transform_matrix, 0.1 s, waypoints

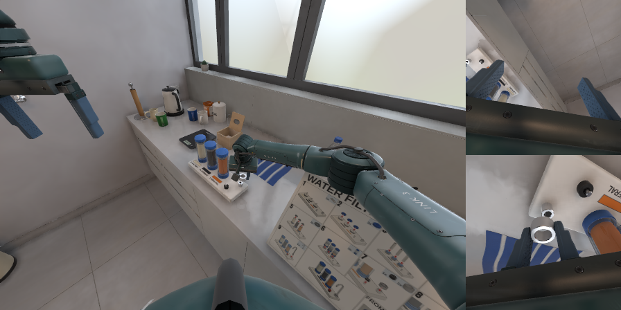R 600 -52 98, 25 -4 -97, 15 99 0, 33. L 380 316 454, 0 0 -100, 0 100 0, 110. Base. Camera 116 -1 599, 79 -1 -62, -1 -100 0
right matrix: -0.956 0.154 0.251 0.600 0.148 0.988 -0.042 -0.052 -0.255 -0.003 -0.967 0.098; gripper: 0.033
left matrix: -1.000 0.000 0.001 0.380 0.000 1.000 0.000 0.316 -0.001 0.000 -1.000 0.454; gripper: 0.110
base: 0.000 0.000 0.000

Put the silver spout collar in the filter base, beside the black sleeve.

right matrix: -0.956 0.145 0.255 0.602 0.140 0.989 -0.037 -0.043 -0.258 0.000 -0.966 0.082; gripper: 0.022
left matrix: -1.000 0.000 0.001 0.379 0.000 1.000 -0.001 0.316 -0.001 -0.001 -1.000 0.454
